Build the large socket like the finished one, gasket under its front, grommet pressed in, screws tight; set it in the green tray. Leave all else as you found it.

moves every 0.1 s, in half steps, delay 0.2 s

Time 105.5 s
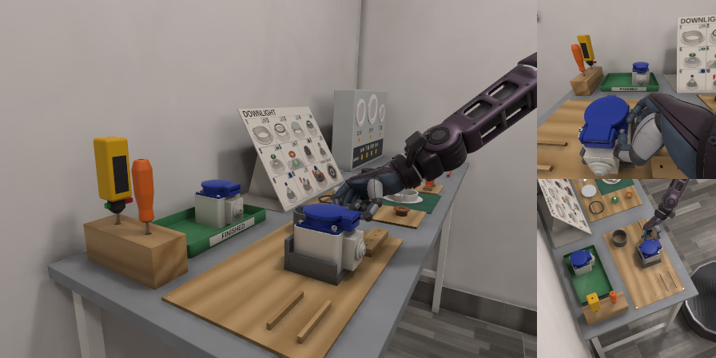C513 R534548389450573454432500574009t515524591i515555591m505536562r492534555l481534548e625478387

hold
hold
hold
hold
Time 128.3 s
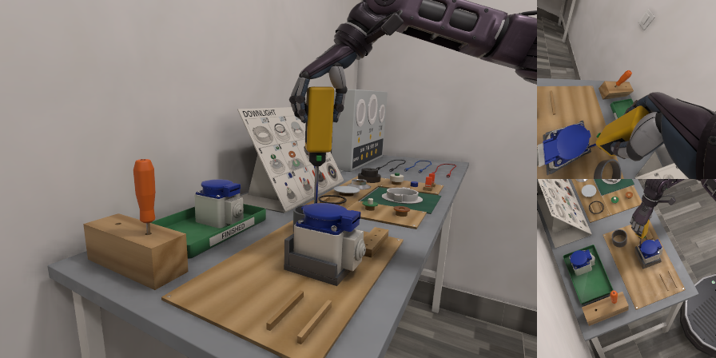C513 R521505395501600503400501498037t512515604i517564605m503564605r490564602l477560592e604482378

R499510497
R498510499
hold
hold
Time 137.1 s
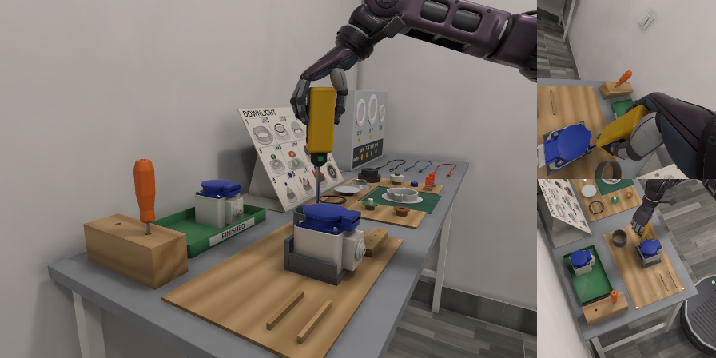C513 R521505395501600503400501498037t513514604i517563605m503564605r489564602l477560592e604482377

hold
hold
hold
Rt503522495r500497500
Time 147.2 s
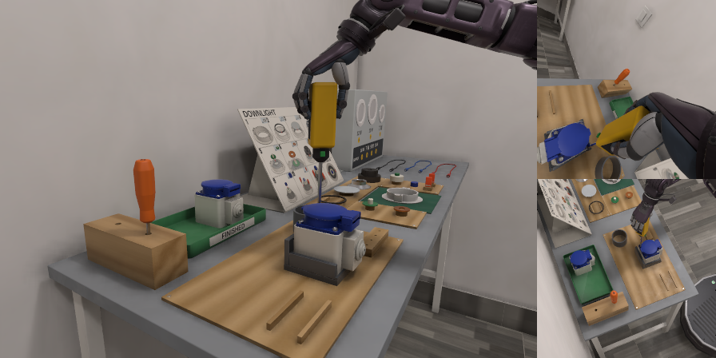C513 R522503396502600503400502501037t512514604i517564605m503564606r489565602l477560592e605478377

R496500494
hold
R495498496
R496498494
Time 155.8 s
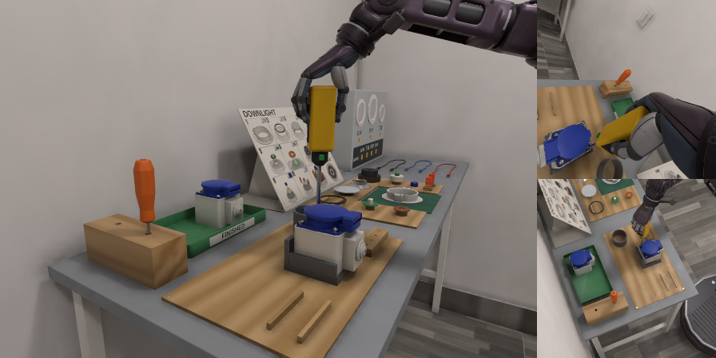C513 R522505394502600502400502501037t512514604i517564605m503564605r489565602l477560592e605478377

hold
hold
hold
hold
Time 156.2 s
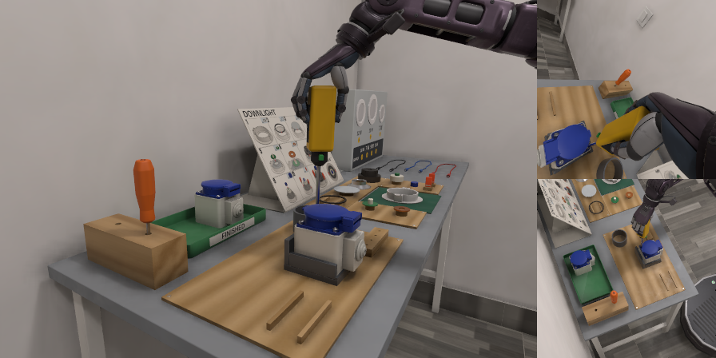C513 R522505394501600502400501501037t512514604i517564605m503564605r489565602l477560592e605478377

hold
hold
hold
hold
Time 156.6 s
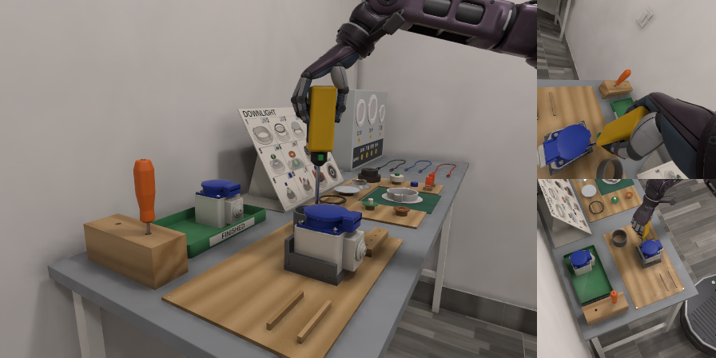C513 R522505394501600502400501501037t512514604i517564605m503564605r489565602l477560592e606478377

hold
hold
hold
hold
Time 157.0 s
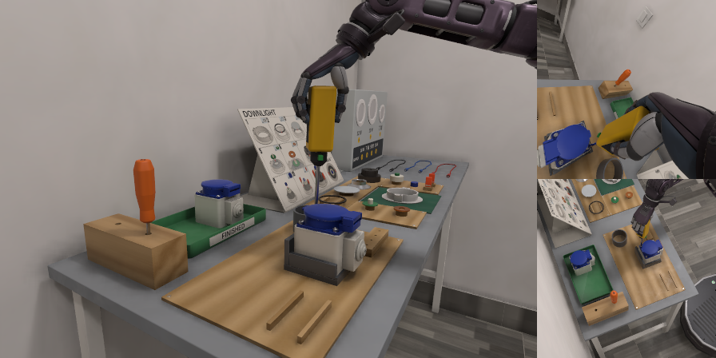C513 R522505394501600502400501501037t512514604i517564605m503564605r489565602l477560592e606478377

hold
Rt501521495m500493498r500497500
hold
hold
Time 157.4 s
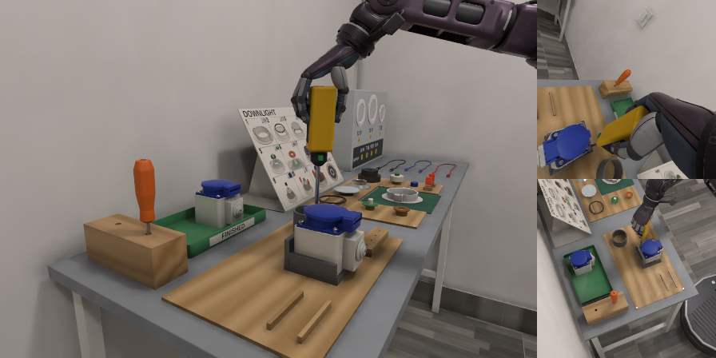C513 R522505394501600502400501501037t512514604i517564605m503564605r489565602l477560592e606478377

hold
R499502497
hold
hold
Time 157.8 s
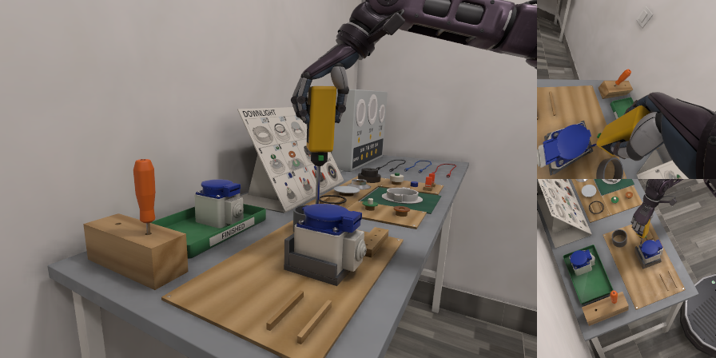C513 R522505394501600502400501501037t512514604i517564605m503564605r489565602l477560592e606478377

R498502499
hold
hold
hold
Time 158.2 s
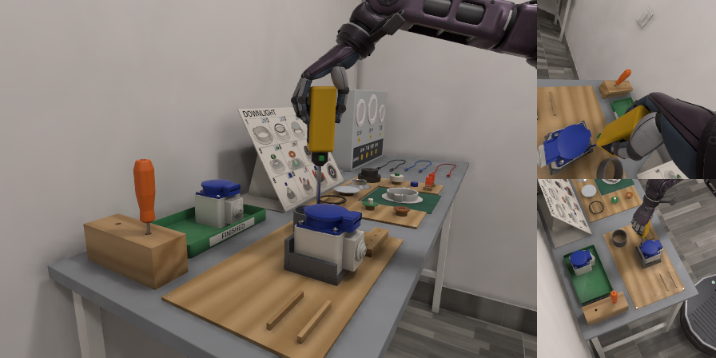C513 R522505394501600502400501501037t512514604i517564605m503564605r489565602l477560592e606478377

hold
hold
hold
hold
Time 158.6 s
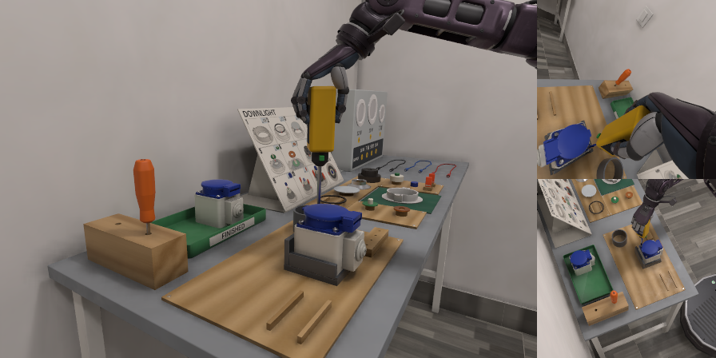C513 R522505394502600502400502501037t512514604i517564605m503564605r489565602l477560592e606478377

hold
hold
hold
R498504499
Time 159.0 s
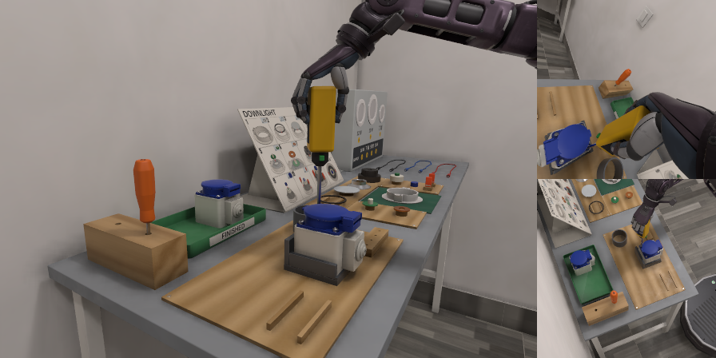C513 R522505394502600502400502501037t512514604i517564605m503564605r489565602l477560592e605478377

hold
hold
R499504497
hold
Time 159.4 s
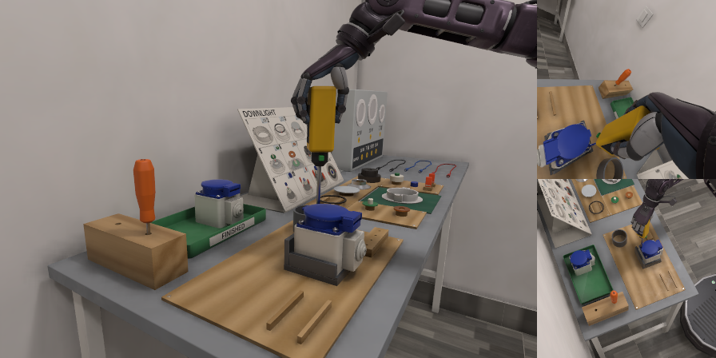C513 R522505394501600502400501501037t512514604i517564605m503564605r489565602l477560592e606478377

hold
R498504499
hold
hold
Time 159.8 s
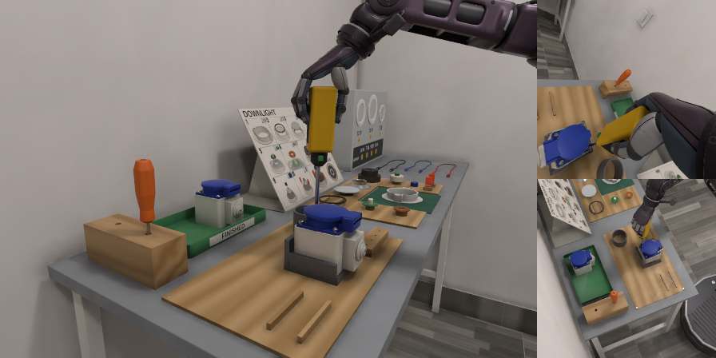C513 R522505394501600503400501501037t512514604i517564605m503564605r489565602l477560592e606478376

hold
hold
hold
hold
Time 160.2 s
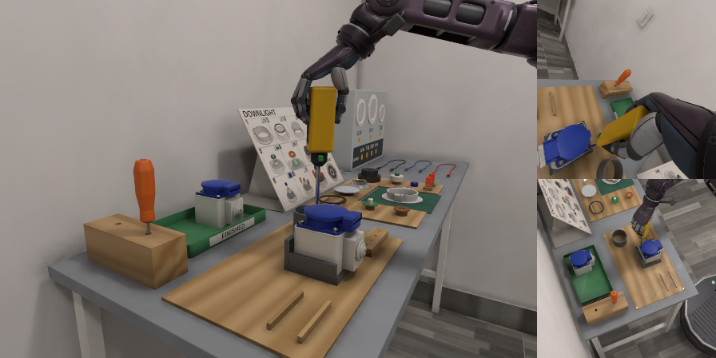C513 R522505394501600503400501501037t512514604i517564605m503564605r489565602l477560592e606478376

hold
hold
hold
R498506499
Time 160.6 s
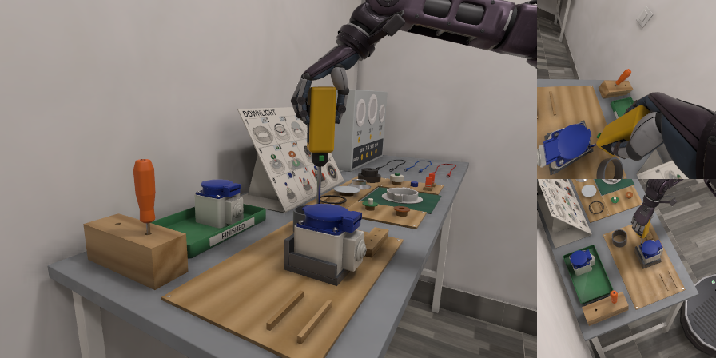C513 R522505394501600503400501501037t512514604i517564605m503564605r489565602l477560592e606478376

hold
hold
hold
hold
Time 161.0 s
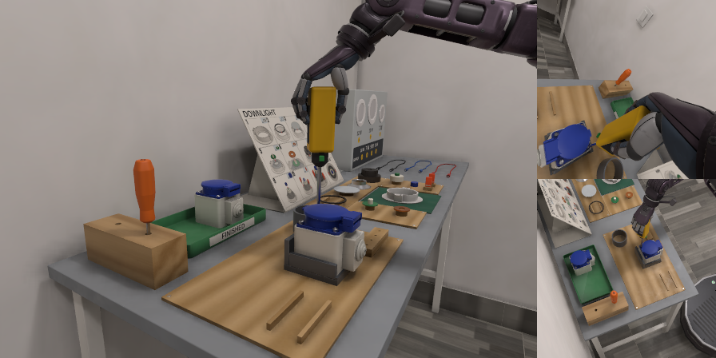C513 R522505394501600503400501501037t512514604i517564605m503564605r489565602l477560592e606478376

hold
hold
hold
hold
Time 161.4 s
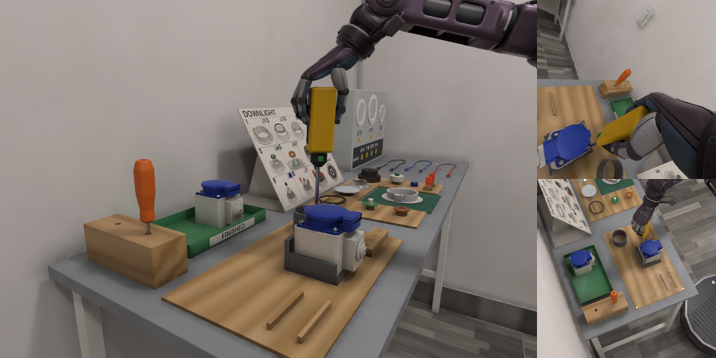C513 R522505394501600503400501501037t512514604i517564605m503564605r489565602l477560592e606478376

hold
hold
hold
R499500497
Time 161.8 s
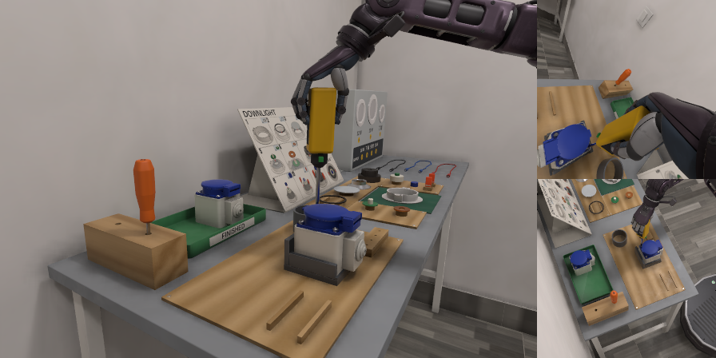C513 R522506395501600502400501501037t512514604i517564605m503564605r489565602l477560592e606478376

hold
hold
R499502497
R499504497
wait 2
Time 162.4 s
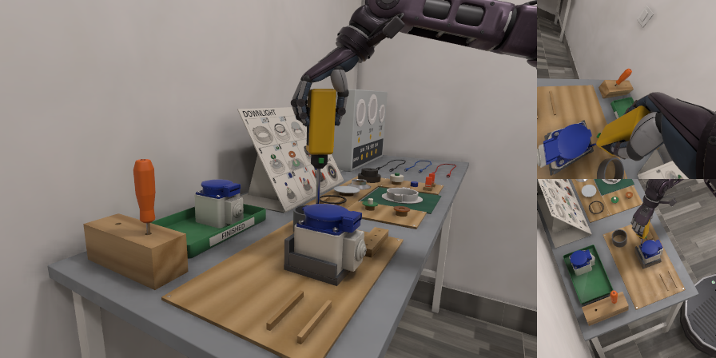C513 R522506394501600502400501501037t512514604i517564605m503565605r489565602l477560592e606478376

hold
hold
Rt503522495r501496499
hold
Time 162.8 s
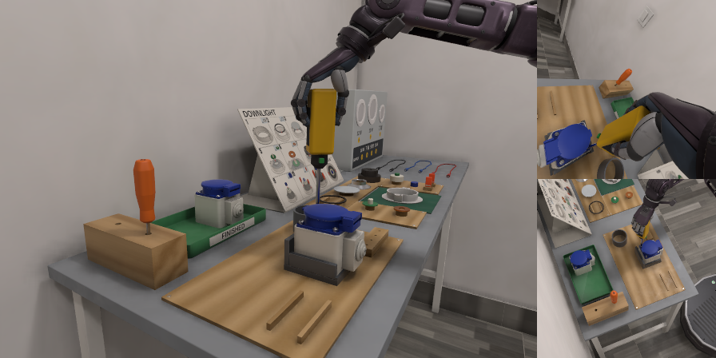C513 R522506394501600503400501501037t511514604i518563605m503565605r489566602l477560592e606478376

hold
hold
Rt505522495i499491499r500496499
hold
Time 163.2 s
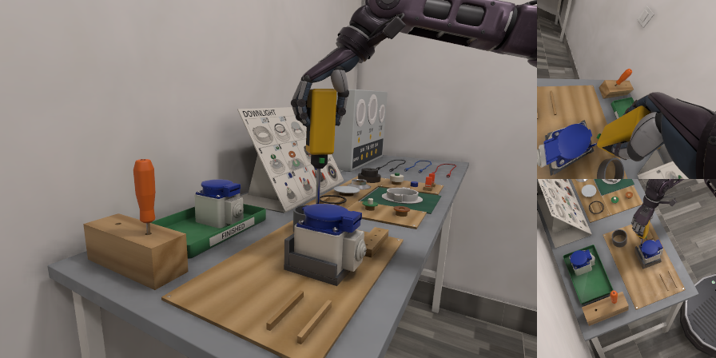C513 R522506394501600502400501501037t510514604i518563605m503565605r490567602l477560592e606478376

Rt507522495
hold
Rt509522495r500496500
hold
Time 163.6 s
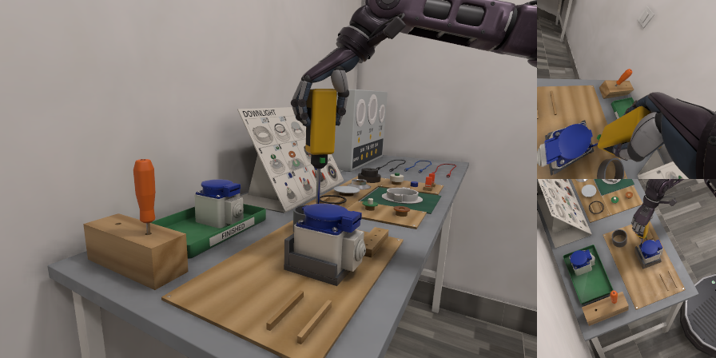C513 R522506394501600502400501500037t508514604i517563605m504565605r490568602l477560592e606478376

Rt511522495
hold
R498506499
Rt512523495r499495499
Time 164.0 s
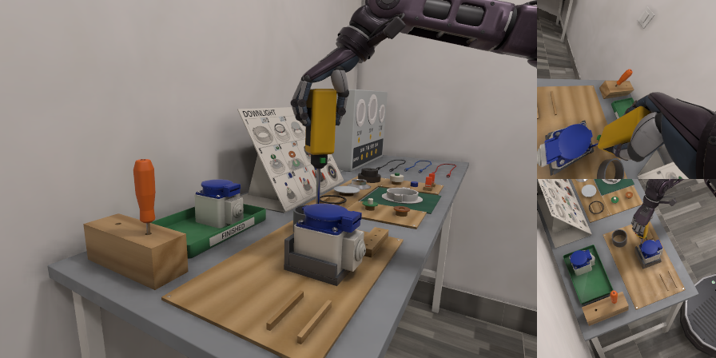C513 R522506394501600502400501500038t508514604i518563605m504565605r490568602l477560592e606478376

hold
hold
hold
Rt512523494r500496500
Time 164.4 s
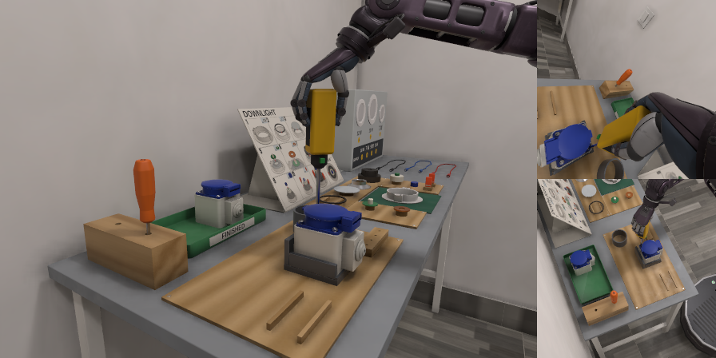C513 R522506394501600502400501500038t510514604i518563605m504565605r489567602l477560592e606478376

hold
hold
hold
hold
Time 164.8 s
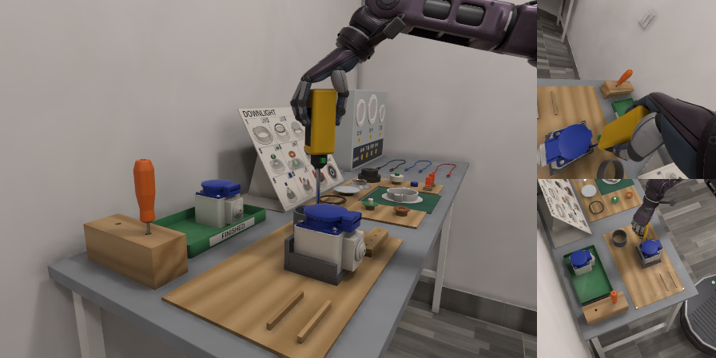C513 R522506394501600502400501499038t508514604i518562605m505566605r489568602l477560592e606478376

hold
hold
R499506502
R499508502
hold
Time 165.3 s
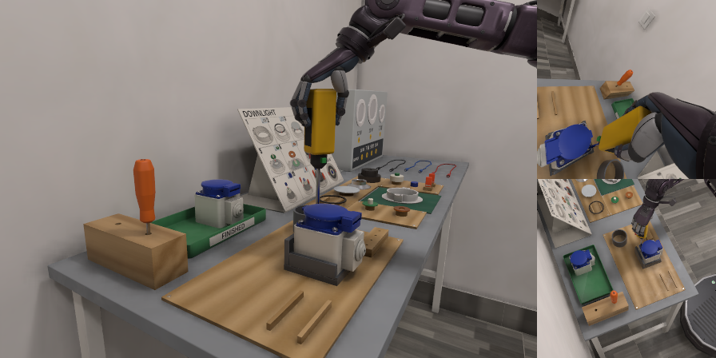C513 R522506394501600502400501499038t506514604i518562605m505566605r489568602l477560592e606478376

hold
hold
R500506500501496498500t515523495m498491498
R500504500501486498500
R500504500501476498500
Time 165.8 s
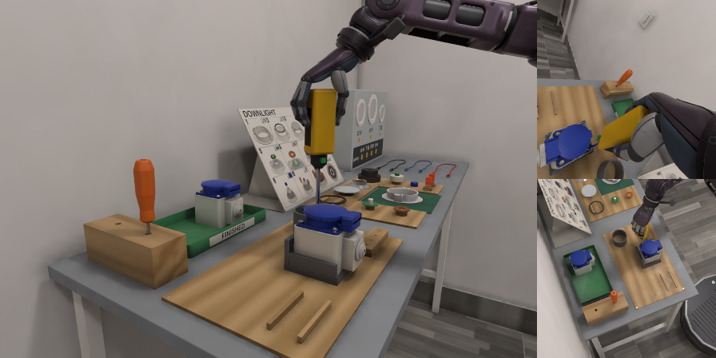C513 R522506394501600503400501498038t508514604i518563605m504566605r488568602l477560592e606478376

R500502500500472500500
R501500498500472500500
R501498498500472500500t510522495i498489498r501496500
R501498498501476498500
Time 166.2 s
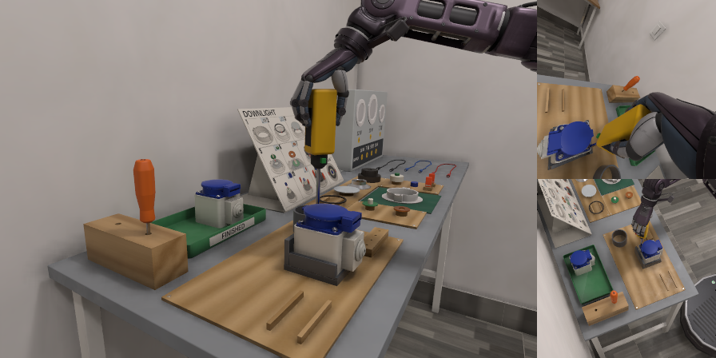C513 R522506394501600503402501479037t515515604i518564606m503566605r488565602l477560592e604478378

R499496497500480500500t505520495i499487498
R499496497500482500500t503520495r501497499
R501496498500482500500e490490503
R501494498500480500500t499520495m500494499
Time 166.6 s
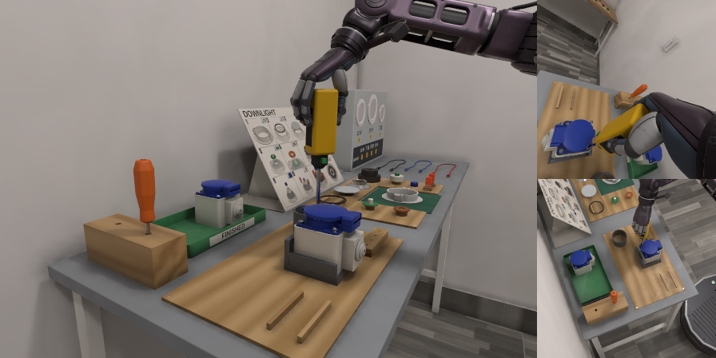C513 R522506395501600503407502463036t520516604i516565606m503564605r489563602l477560592e601479379

R501494498500478500500e488488504
R501494498500478500500t496520495
R501496498500482500500t495520495
R499496497500496500500
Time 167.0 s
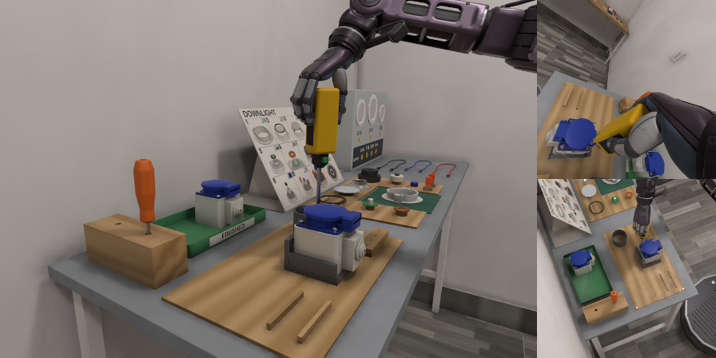C513 R522505395500600503413502450036t520516604i516565606m502564605r489562602l477560592e599477380

R499494497500510500500t495520495i501487497m501494498e509488495
R500494496501516498500e511484494
R500494496501514498500t495520495r501498500
R499492497
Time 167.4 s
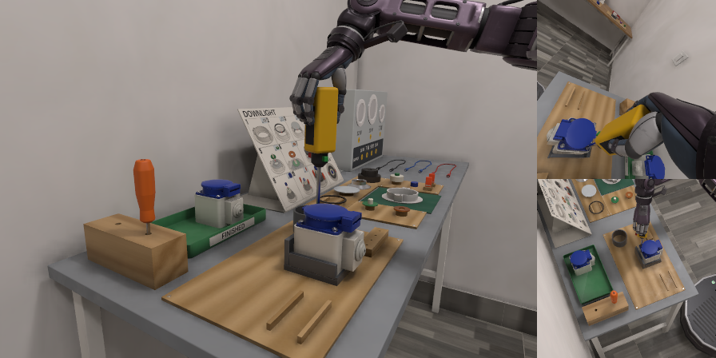C513 R523505395501600503412502452037t516515605i516564605m503564605r489564602l477560592e599475379

R498490499
R499488497e501488498
R499488497t498521494i501489498
hold
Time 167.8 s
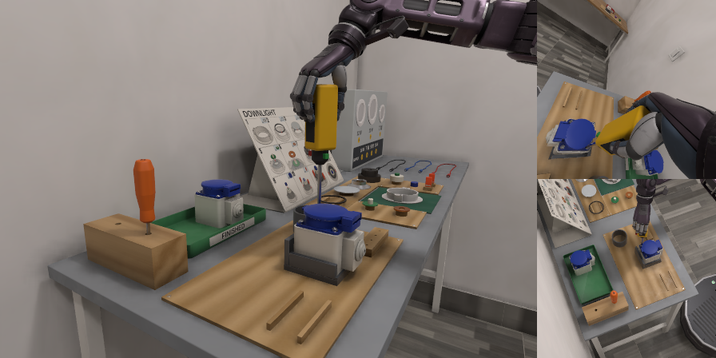C513 R522504395501600503411502455037t514515605i516564605m503565605r489565602l477560592e600474379

R499494497
hold
hold
hold
R502474494502502501500
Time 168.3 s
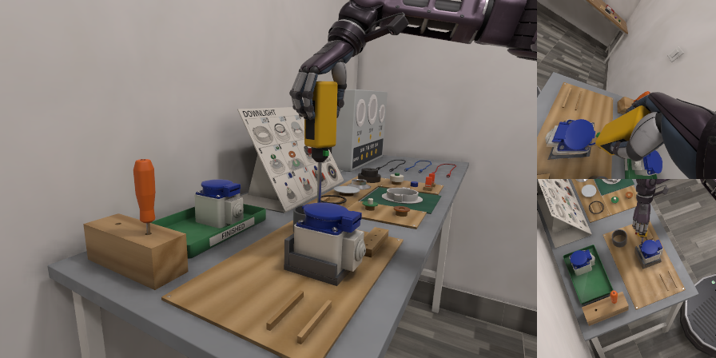C513 R522503395501600503411502455037t513515604i517564605m503565605r490565602l477560592e600473379

R507456494502506501500e506486496
R513460488500518500500t498521495e524464484
R522482483500530500500e544452470
R525494480500538500500
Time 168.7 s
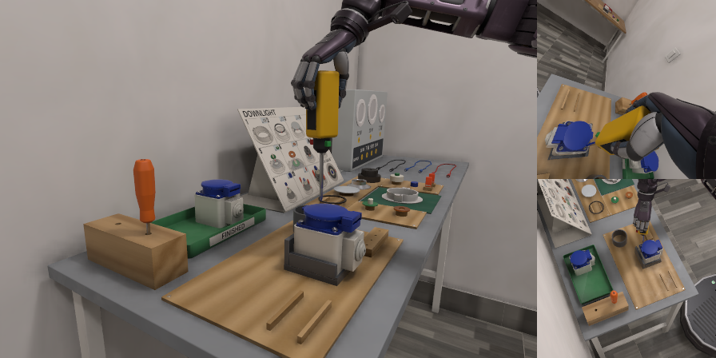C513 R524498394501600503409502460037t513515604i517564605m503565605r490565602l477560592e601470378

R527496481500540500500
R527498481500540500500
R527498481500540500500
R527498481500540500500
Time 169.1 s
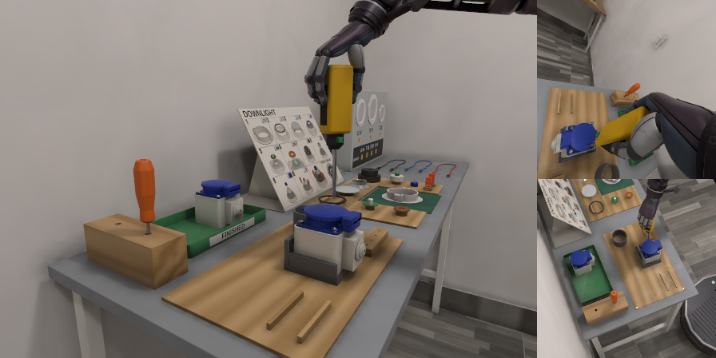C513 R529497390502600503401502485037t512514604i517564605m503565605r490566602l477560592e611462370

R525498480500536500500
R517506485500526500500
R511512489500516500500
R504510495500508500500
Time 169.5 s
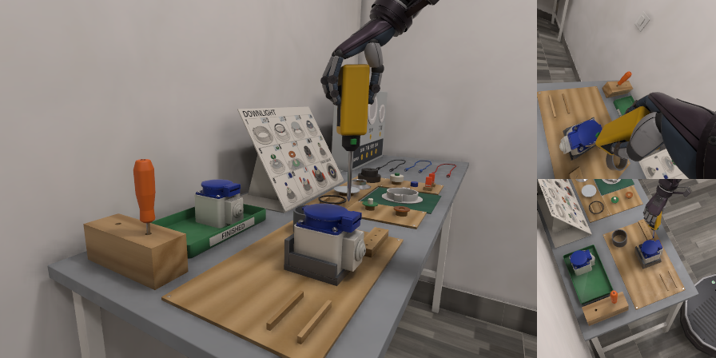C513 R534498387502600502400502510037t512514604i517564605m503565605r490566602l477560592e618456363

hold
R499498497
hold
hold
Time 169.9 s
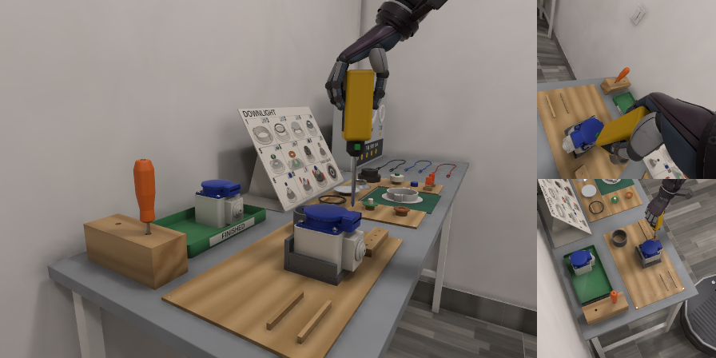C513 R535499387502600502401502513037t512514604i517564605m503565605r490566602l477560592e619456361

hold
R495508496504506500500
R492520493507510498500
R494526493t501521495
R496524494
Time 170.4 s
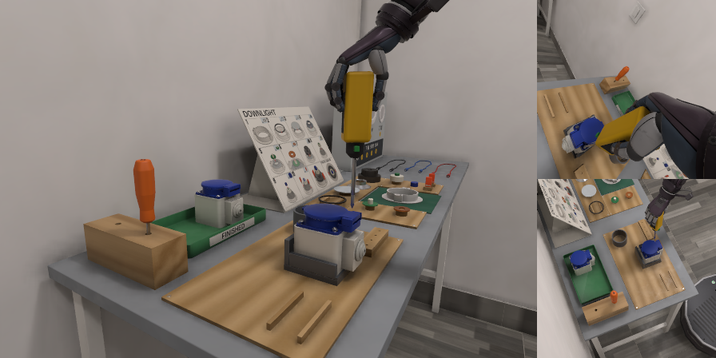C513 R534501386503600504401502517037t512514604i517564605m503565605r490566602l477560592e619454361

R499520497502500501500
R499518497
hold
hold
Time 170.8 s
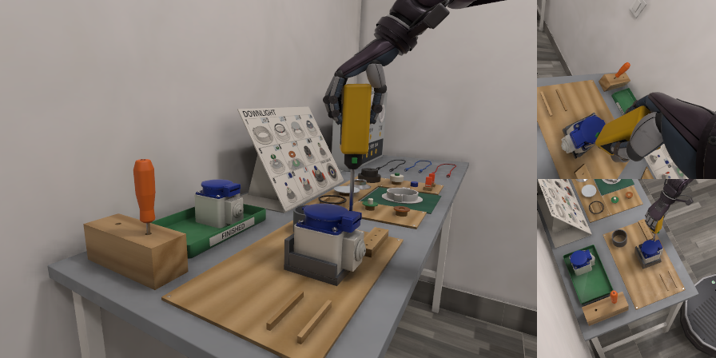C513 R534505386502600506402501518037t512514604i517563605m503565605r490565602l477560592e619454361

hold
hold
hold
hold
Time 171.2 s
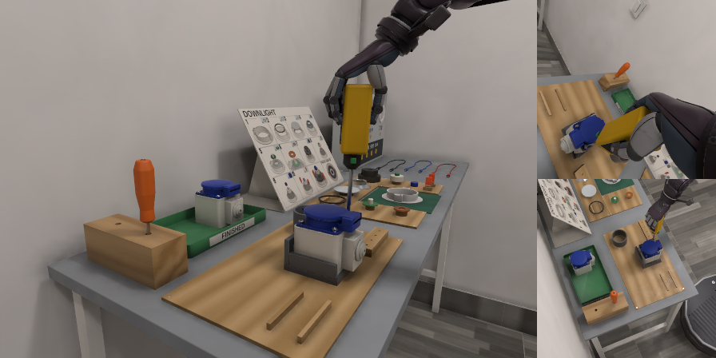C513 R534505386502600506402501518037t512514604i517563605m503564605r490565602l477560592e619454361

hold
R498510499
hold
hold
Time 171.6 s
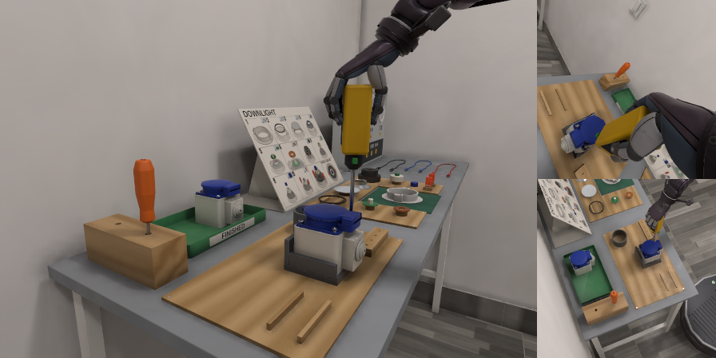C513 R534505386502600506402501518037t512514604i517563605m503564605r490565602l477560592e619454361

hold
hold
hold
hold
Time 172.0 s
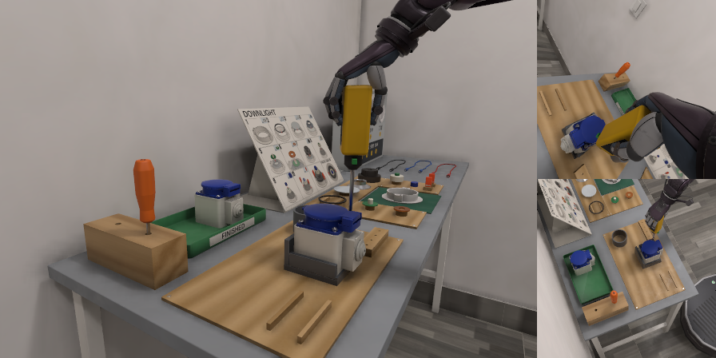C513 R534505386502600506402501518037t512514604i517563605m503564605r490565602l477560592e619454361

hold
hold
hold
hold
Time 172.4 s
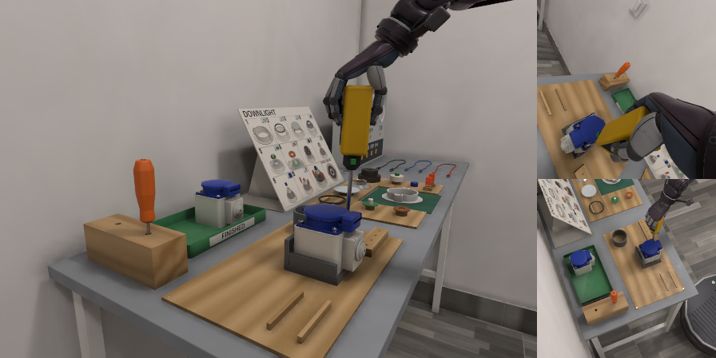C513 R534505386502600506402501518037t512514604i517563605m503564605r490565602l477560592e619454361

hold
R498508499
hold
hold
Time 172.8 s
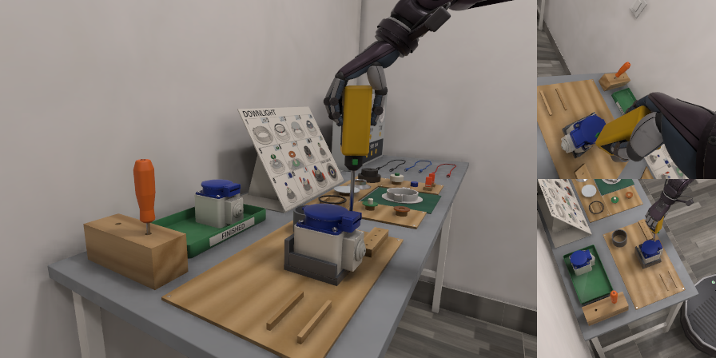C513 R534505386502600506402501518037t512514604i517563605m503564605r490565602l477560592e619454361

R499510497
hold
hold
hold
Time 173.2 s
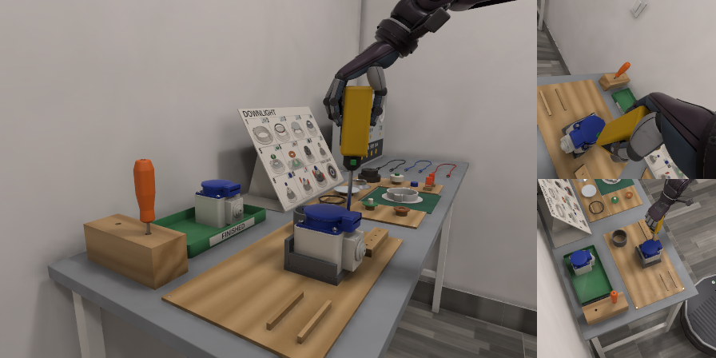C513 R534506386502600506402501518037t512514604i517563605m503564605r490565602l477560592e619454361

Rr499497500
hold
hold
R496510499
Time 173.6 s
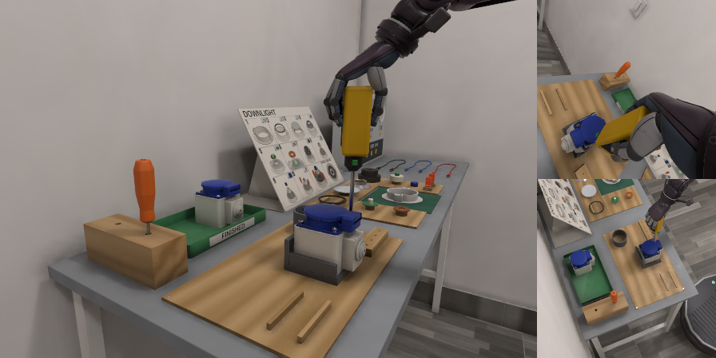C513 R534506386502600506402501518037t512514604i517563605m503564605r489565602l477560592e619454361

hold
hold
R498510499
hold
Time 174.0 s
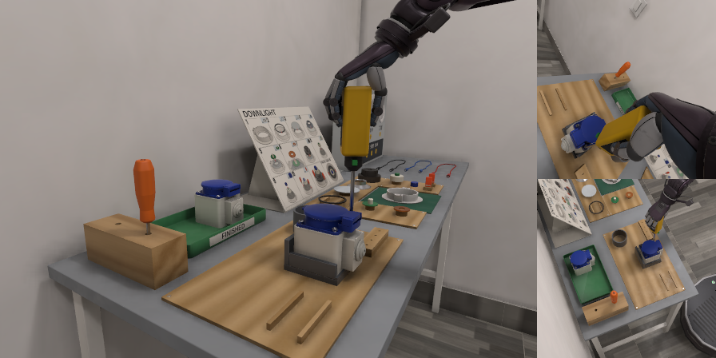C513 R534506386502600506402501518037t512514604i517563605m503564605r489565602l477560592e619454361

hold
hold
hold
hold
